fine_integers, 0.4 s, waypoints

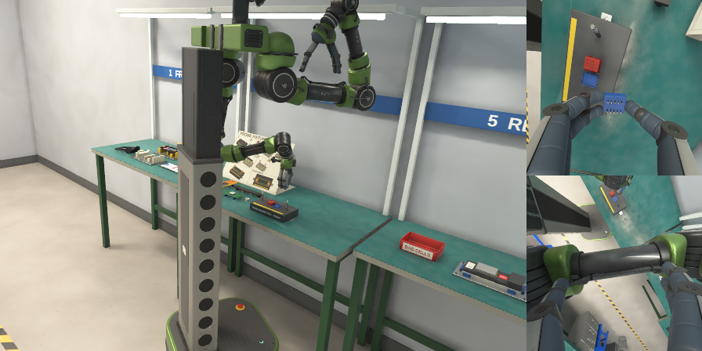R 265 -213 1504, 0 0 -100, 100 0 0, 126, tips 0 -75 146, 12 74 147, -12 74 147. L 345 106 937, -1 0 -100, 81 58 0, 26, tips 0 22 145, 12 -21 146, -12 -21 146. Base. Camera -536 -1426 1572, 42 85 -32, 90 -42 6
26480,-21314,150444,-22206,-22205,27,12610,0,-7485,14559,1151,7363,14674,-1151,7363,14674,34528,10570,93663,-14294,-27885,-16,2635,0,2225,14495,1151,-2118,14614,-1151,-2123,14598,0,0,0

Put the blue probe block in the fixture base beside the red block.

26564,-21275,150435,-22203,-22203,28,12610,0,-7483,14560,1152,7360,14675,-1151,7360,14675,29646,7908,89045,-16716,-26468,233,1170,0,1799,14348,1152,-1697,14495,-1152,-1768,14479,11,-3,-1
